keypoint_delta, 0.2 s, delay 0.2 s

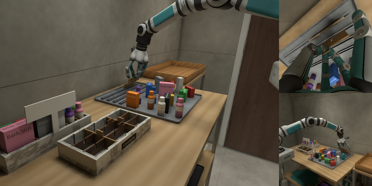R -13 264 1084, -18 98 10, 86 21 -47, 2, tips 0 -7 146, 89 -29 145, 6 8 148, -6 8 148, -43 -14 147. Base. Camera 354, 1 32 95, 100 -5 0

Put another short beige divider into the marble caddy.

R484480411503503479498500490t500511493i500500500m491490493r510490492l500500500 B500500500
